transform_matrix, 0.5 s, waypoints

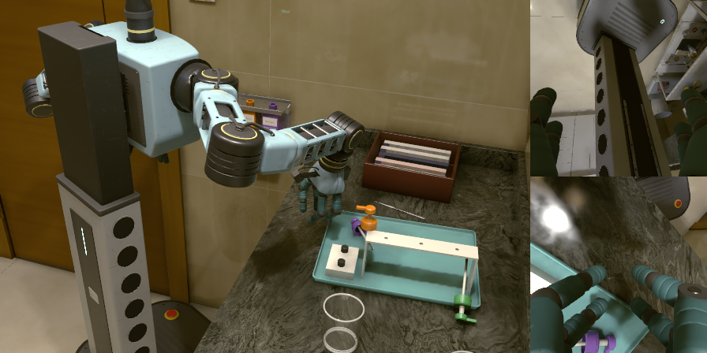R 205 -415 893, -8 21 -97, 31 93 18, 22, tips 19 -19 131, 19 20 131, -19 19 131, -19 -19 131. L 155 228 790, -41 -39 -83, 54 -83 12, 112, tips 19 66 131, 19 -66 131, -19 -66 131, -19 66 131. Base. Camera -650 -1152 1644, 59 63 -51, 73 -68 1
right matrix: -0.947 0.312 -0.080 0.205 0.289 0.933 0.213 -0.415 0.141 0.179 -0.974 0.893; gripper: 0.022; thumb: 0.019 -0.019 0.131; index: 0.019 0.020 0.131; middle: -0.019 0.019 0.131; ring: -0.019 -0.019 0.131
left matrix: 0.736 0.540 -0.409 0.155 0.395 -0.832 -0.389 0.228 -0.550 0.125 -0.826 0.790; gripper: 0.112; thumb: 0.019 0.066 0.131; index: 0.019 -0.066 0.131; middle: -0.019 -0.066 0.131; ring: -0.019 0.066 0.131
base: 0.000 0.000 0.000

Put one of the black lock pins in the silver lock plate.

right matrix: -0.506 0.863 0.010 0.183 0.863 0.506 0.016 -0.500 0.009 0.016 -1.000 0.882; index: 0.019 0.019 0.131; middle: -0.019 0.020 0.131
left matrix: 0.735 0.540 -0.409 0.155 0.394 -0.832 -0.390 0.228 -0.551 0.125 -0.825 0.791
